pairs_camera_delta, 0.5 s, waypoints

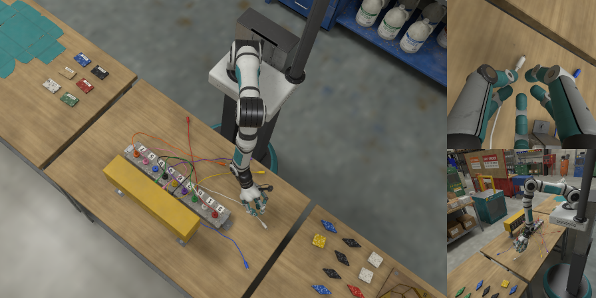R 157 277 1959, 35 81 48, -90 44 -8, 27, tips 0 -22 147, 21 -7 147, 13 18 147, -13 17 147, -21 -7 147. Base. Camera 1965, 6 -42 -90

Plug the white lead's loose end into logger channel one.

position x=+9 y=+23 z=+27 rotation rx=-0.5 ry=+4.7 rz=+0.8 index index_x=+0 index_y=+0 index_z=+0 middle middle_x=-1 middle_y=-1 middle_z=+0 ring ring_x=+0 ring_y=+0 ring_z=+0 little little_x=+0 little_y=+0 little_z=+0 | base forward=+0 left=+0 turn_left=+0.0
